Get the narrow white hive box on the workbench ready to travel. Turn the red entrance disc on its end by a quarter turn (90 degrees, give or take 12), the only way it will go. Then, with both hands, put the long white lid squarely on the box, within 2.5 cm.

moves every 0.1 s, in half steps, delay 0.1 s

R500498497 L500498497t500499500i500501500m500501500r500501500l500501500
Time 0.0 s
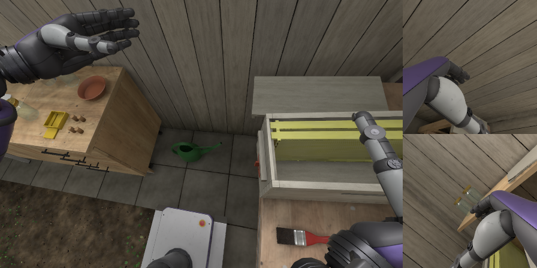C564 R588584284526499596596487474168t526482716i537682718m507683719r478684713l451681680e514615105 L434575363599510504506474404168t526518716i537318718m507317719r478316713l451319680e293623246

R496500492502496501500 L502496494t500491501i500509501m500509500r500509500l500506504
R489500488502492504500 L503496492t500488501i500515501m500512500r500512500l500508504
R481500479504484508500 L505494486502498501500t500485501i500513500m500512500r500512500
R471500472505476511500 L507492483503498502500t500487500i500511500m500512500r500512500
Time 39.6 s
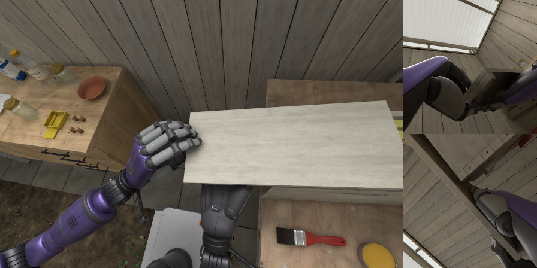C564 R498613282489409541529537588050t591684630i548751669m507768678r469753670l431711655e469655103 L475637302588515545487599493034t527443717i537382719m507382719r478385713l452383691e304678206

R500512497508498489500e528532540 L506522495
R494510498506498485500t497499504i501494507e534530536
R491510499503500482500t499499503e541528529 L501504496
R493512500500500483500i500495506 L501498496
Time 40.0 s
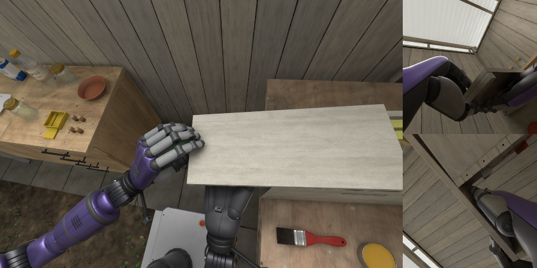C564 R498617282485411542531536588049t589684631i548750671m507768678r469753670l431711655e472656102 L475640302588515544487599492034t527443717i537382719m507383719r478385712l452383691e304678206

R493510500500500486500t502498502 L502496497
R496508499500500490500t504498501i499497503
Rt504498501i499499501
Rt503499500i499500500
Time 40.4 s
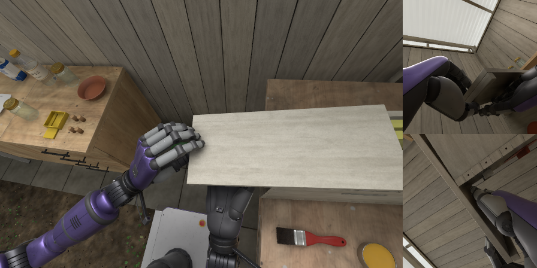C564 R496618283480412544533536587048t591683632i548747674m507768678r469753670l431711655e474656102 L475639302588516544486599492035t527444718i537383719m507383719r478386712l452383691e304678206

Rt504499500i499501499
Rt504499499i499502498
Rt504499499i500502497 L500500497t500490498i500505499m500503499r500501500
Rt504498499i500503497 Lt500498500i500501500m500501500
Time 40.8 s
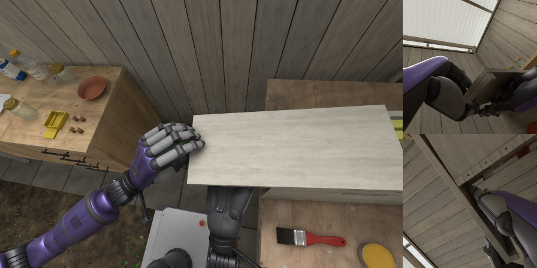C564 R496618282479412543533535588050t594683630i547749671m507768678r469753670l431711655e474656102 L476639302588516544487599492035t527444718i537383719m507383719r478385713l452383691e304678207

Lt500501500i500499500m500499500r500499500l500499500
Rt501500500i500501499 Lt500502500i500497500m500497500r500497500l500497500
R500498497501500498500t503499500 Lt500503500i500496500m500496500r500496500l500495500
Rt500500501 Lt500509500i500494500m500494500r500494500l500493500
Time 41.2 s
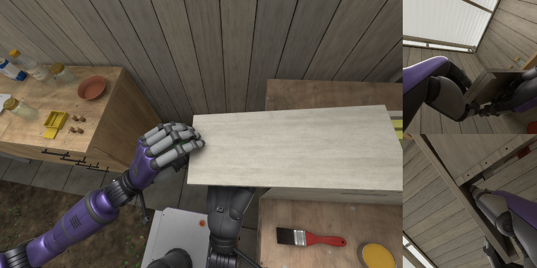C564 R496619282479412543533535588051t595682630i547751670m507768678r469753670l431711655e475657102 L476640302588516544486599492043t527448718i537379719m507379719r478382713l452379691e304678207

Rt497501501 Lt500512500i500493500m500494500r500494500l500492500
Rt495501501 Li500498500m500498500l500495500
Rt497500501 Li500502500m500501500r500498500
hold
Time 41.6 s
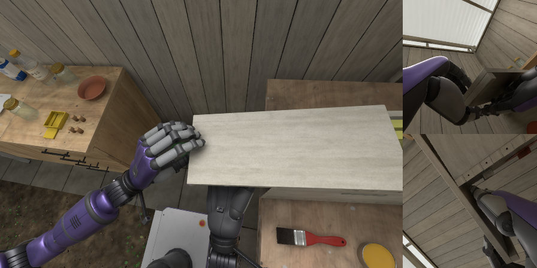C564 R496618282479412543533535588050t591683631i547751670m507768678r469753670l431711655e475657103 L476640302588516544486599492056t527458718i537376719m507376719r478376713l452373691e304678207

Rt499501500
Rt501500500
Rt499500500 L498500496
Rt502499500 L495500497
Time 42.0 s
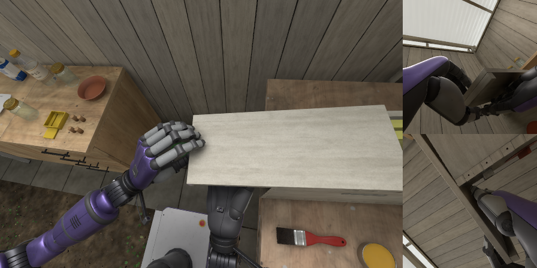C564 R496618282479412543533535588050t591684631i547751670m507768678r469753670l431711655e475657103 L475640301588516544486599492056t527458718i537377719m507377719r478376713l452373691e304678207

Rt503500500 L484500498
L471500499
Rt505499500 L461498500
R498498496t502499500 L458492500
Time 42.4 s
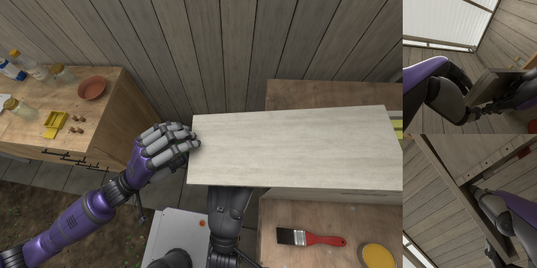C564 R496619282479412543533535588050t596683630i547751670m507768678r469753670l431711655e475657103 L469640302588516544486599492056t527459718i537377719m507377719r478376713l452373691e299677206

L467482501
L484466501
Rt501499500 L499454502
L507458500
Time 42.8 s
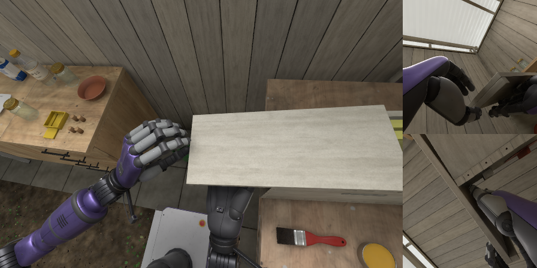C564 R496619282479412543533535588051t596683630i547751670m507768678r469753670l431711655e474657102 L466634303588517544486599492056t527459718i537377719m507377719r478376713l452373691e294676208

Rt502499501 L516470499
Rt501500501 L528482495
Rt502499501 L539490493
Rt502499501 L552494492
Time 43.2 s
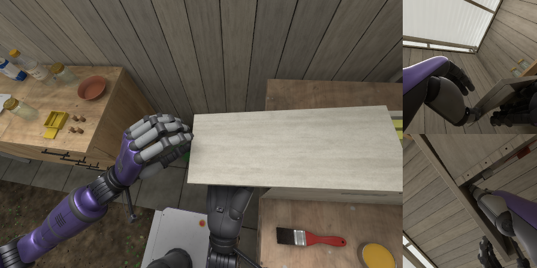C564 R496619282479412543533535588051t598682630i547751670m507768678r469753670l431711655e474657102 L471629303588517544485598492058t524461718i537377719m507377719r478376713l452373691e299677211

Rt503498501 L559494493
Rt503498501 L559494493t504498499
L557492491
Rt499499502 L557494491t505498499
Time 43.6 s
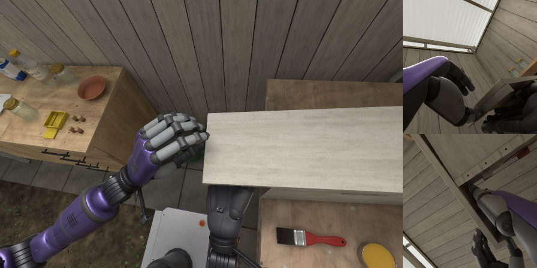C564 R496619282479412543533535587052t601681629i547751670m507768678r469753670l431711655e474656102 L484628302588517544485599492057t525460717i537377719m507377719r478376713l452373691e311678212

Rt497500502 L553494494
Rt496500502 L541496494t504498500
L525496493
Rt498500501 L511498495t504498501
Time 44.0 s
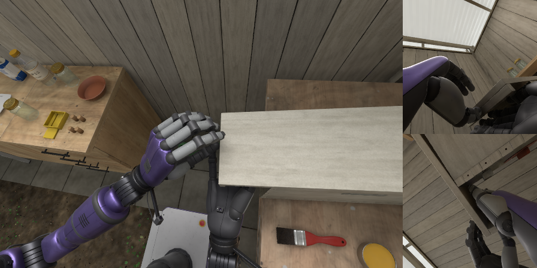C564 R496619282479412543533535587052t597682630i547751670m507768678r469753670l431711655e474656102 L492627301588517544485599492057t526460717i537377719m507377719r478376713l452373691e320679212

Rt498500501
Rt498500501
Rt498500501 Lt503498500
Rt498501501
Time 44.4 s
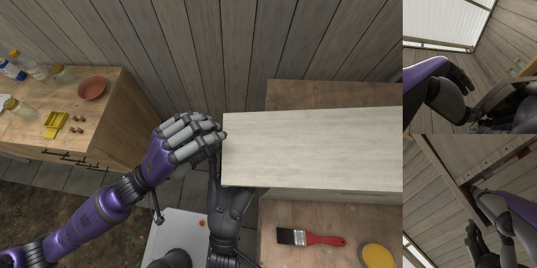C564 R496619282479412543534535588051t595682630i547751670m507768678r469753670l431711655e474656102 L492627301588517544485599492056t527459718i537377719m507377719r478376713l452373691e320679212

R498506496t501500501
R495516494 L497498498t502498500
R488528486t503499500e507512517 L495500494
R480536476t503499499 L492500490t500499500
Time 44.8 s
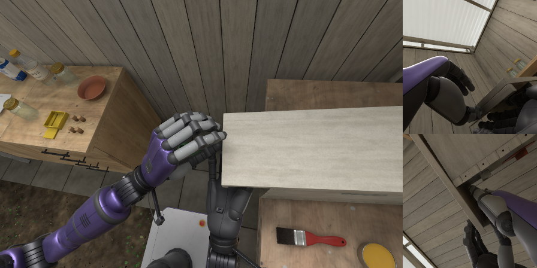C564 R494623281479412543534534588052t598681631i547751670m507768678r469753670l431711655e474656102 L492628301588516544486599492055t529458718i537377719m507377719r478376713l452373691e320679212

R472540463t499501499 L495500482t498501500
R465538453 L499498477
R468534441t497501500 L509498480t498502500
R479528429t498501500e496480475 L524498487
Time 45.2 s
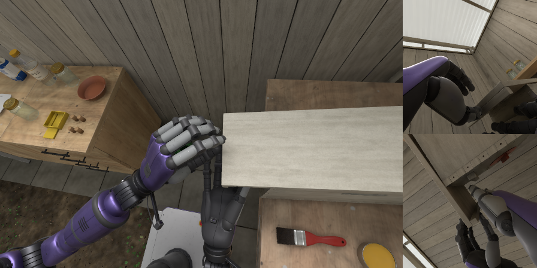C564 R488631270479412544534535587051t596682630i547751670m507768678r469753670l431711655e468650096 L493627297588516544486599492056t525459718i537377719m507377719r478376713l452373691e320679208

R487524425t502499500e504478471 L533498491
R492524424t501500500e501478474 L541498494
R494524422e498480479 L545498495t504501500
R494522425e497484483 L546496493t505501500
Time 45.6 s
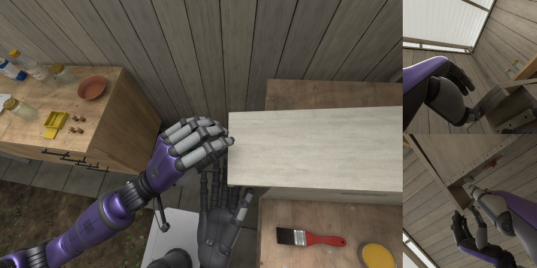C564 R486636255479413545534536587051t598682630i547751670m507768678r469753670l431711655e466640084 L499627297588517544485599492056t523459717i537377719m507377719r478376713l452373691e327679209

R493518434e495488489 L549496493
R494516442t502499500e495494497 L552496492t506500500
R496510461t501500500 L553498494e553492525
R498506482t499500500 L553498494t505500501e551492528
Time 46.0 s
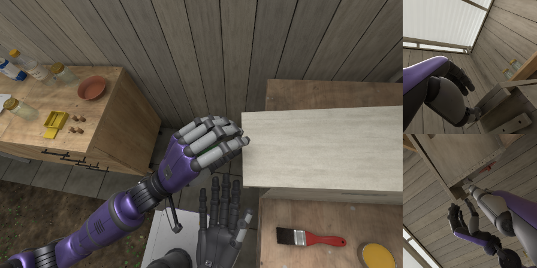C564 R485640243479413545534536587052t599681630i547751670m507768678r469753670l431711655e464633079 L511626296588516544486599492056t526459717i537377719m507377719r478376713l452373691e336678209

R501500496t499500500 L548498495t504500501e546492528
Rt497501500 L538498495e538492526
L529498494e529492525
Rt499500500 L525498493e526492526
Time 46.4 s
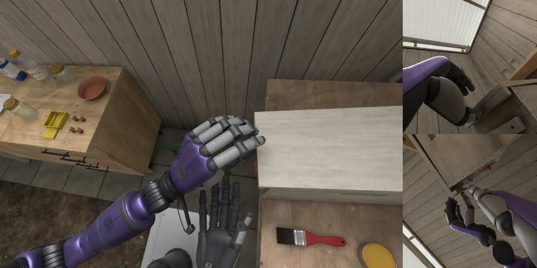C564 R485640243479412543534535588051t596682630i547751670m507768678r469753670l431711655e465634079 L518626296588517544485599492056t526459718i537377719m507377719r478376713l452373691e343677211

Rt502499500 L523498494e524494524
Rt501500500 L522500496e522494525
L515500496e516494526
Le510494527
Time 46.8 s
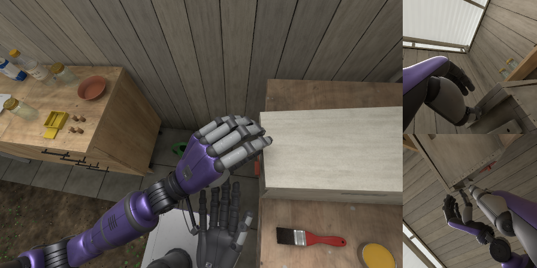C564 R485640243479412543534534588051t598682630i547751670m507768678r469753670l431711655e465634079 L521626295588517544485599492056t527459718i537377719m507377719r478376713l452373691e346676212

Rt502499500 L504500498
hold
Rt501500500 Lt502500500
Rt498501500
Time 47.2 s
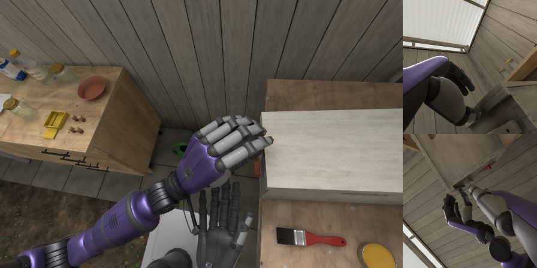C564 R485640243479412543534534588052t600681630i547751670m507768678r469753670l431711655e465634080 L522626295588517544485599492056t527459718i537377719m507377719r478376713l452373691e346676212

Lt502502500i500499500m500499500r500498500l500498500
Rt502499500 L491498499t502512500i500490500m500490500r500490500l500490500
Rt502499500 L474494499t502519500i500486500m500486500r500486500l500486500e478502528
Rt501500500 L446490501t499514500e450506536
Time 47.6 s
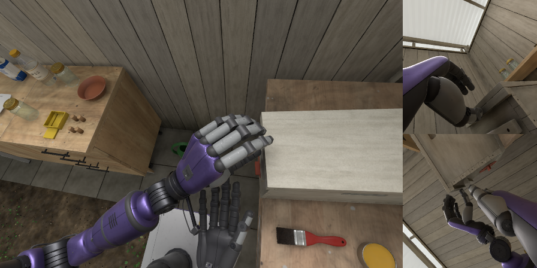C564 R485640243479412543533534588052t600681630i547751670m507768678r469753670l431711655e465634079 L519626295588516544486599492076t529470718i537368720m507367719r478367713l452363692e343677213

Rt497501500 L417488503t498504500e425506533
L404486504t498499500e416504529
L406486502e417502527
L427490503t499499500e436500526
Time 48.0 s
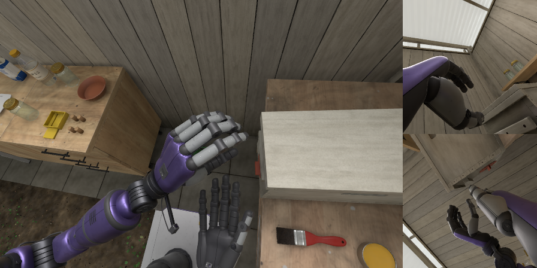C564 R485640243478412543534534588051t597682630i547751670m507768678r469753670l431711655e465634080 L498623297588517544485599491086t527474718i537363719m507363719r478362713l452358691e325678214

L453492501e461498524
L478496499e485498521
L494500498e499498519
Le507498517
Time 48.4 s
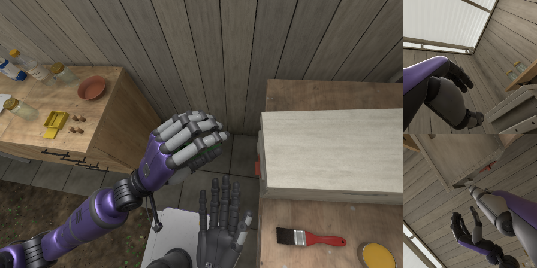C564 R485640243478412543534534588051t597682630i547751670m507768678r469753670l431711655e465634079 L493622297588516544486599492085t526474718i537363719m507363719r478362713l452358691e319678215

hold
hold
hold
hold
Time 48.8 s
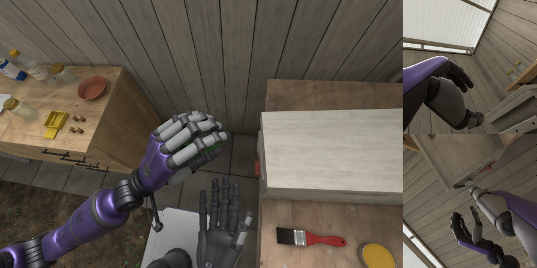C564 R485640243479412543534534588051t597682630i547751670m507768678r469753670l431711655e465634079 L493622297588516544486599492085t526474718i537363719m507363719r478362713l452358691e319678214

hold
L501500498
hold
hold
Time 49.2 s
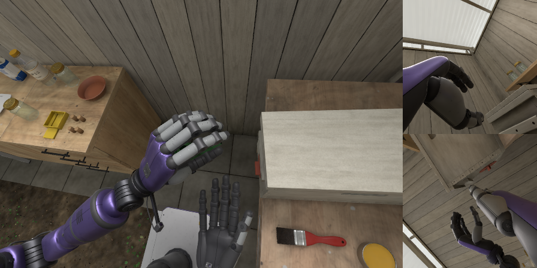C564 R485640243479412543534534588051t597682630i547751670m507768678r469753670l431711655e465634079 L493622297588516544486599492085t526474718i537363719m507363719r478362713l452358691e319678215

hold
hold
hold
hold
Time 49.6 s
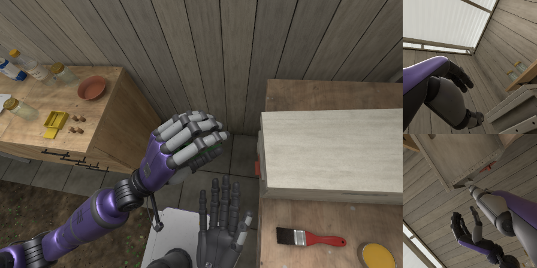C564 R485640243479412543534534588051t597682630i547751670m507768678r469753670l431711655e465634079 L493622297588516544486599492085t526474718i537363719m507363719r478362713l452358691e319678215

hold
hold
hold
hold
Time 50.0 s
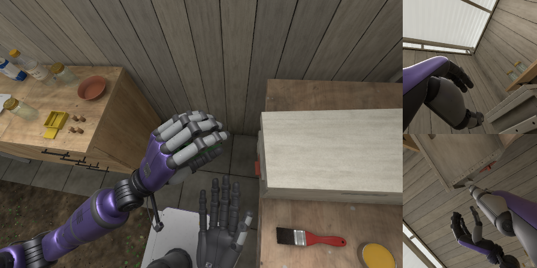C564 R485640243479412543534534588051t597682630i547751670m507768678r469753670l431711655e465634079 L493622297588516544486599492085t526474718i537363719m507363719r478362713l452358691e319678215

hold
hold
hold
hold
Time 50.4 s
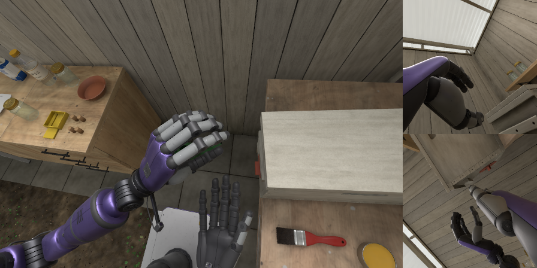C564 R485640243479412543534534588051t597682630i547751670m507768678r469753670l431711655e465634079 L493622297588516544486599492085t526474718i537363719m507363719r478362713l452358691e319678215

hold
hold
hold
hold
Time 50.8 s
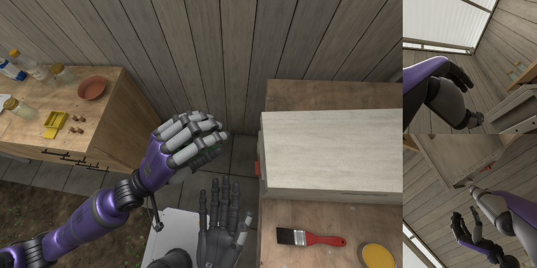C564 R485640243479412543534534588051t597682630i547751670m507768678r469753670l431711655e465634079 L493622297588516544486599492085t526474718i537363719m507363719r478362713l452358691e319678215

done
